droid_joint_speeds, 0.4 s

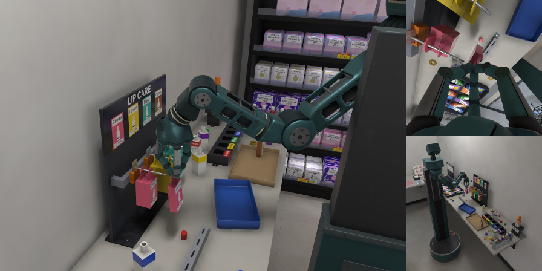R joints -115 40 80 -16 -84 -159, -129 513 247, 0 -1 -100, 1 -100 1, 1, tips 0 -10 152, 7 4 150, -7 4 150. Torso joints 832. Base. Camera -860 232 708, 88 25 -41, 29 -96 5

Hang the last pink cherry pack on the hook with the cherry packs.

[0.01, 0.05, -0.09, 0.01, 0.04, 0.00, 1.00, 0.000, 0.000, 0.000, 0.000, 0.000, 0.000, 0.000, 0.000, 0.000, 0.000, 0.000, 0.000, 0.000]
